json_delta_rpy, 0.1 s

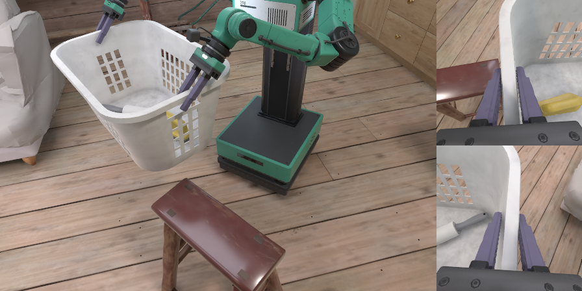R 442 -512 782, 70 -22 -68, -31 -95 -1, 24. L 614 17 781, 66 -30 -69, -32 -94 11, 22. Camera 1066 459 1217, -58 -44 -69, -55 84 -7

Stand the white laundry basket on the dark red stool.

{"right": {"position": {"x": 15.8, "y": 13.6, "z": 7.0}, "rotation": {"roll": 0.0, "pitch": 0.0, "yaw": 1.0}, "grip": 0.01}, "left": {"position": {"x": 6.4, "y": 15.9, "z": 8.0}, "rotation": {"roll": -0.1, "pitch": -0.2, "yaw": 1.0}, "grip": 0.00}}
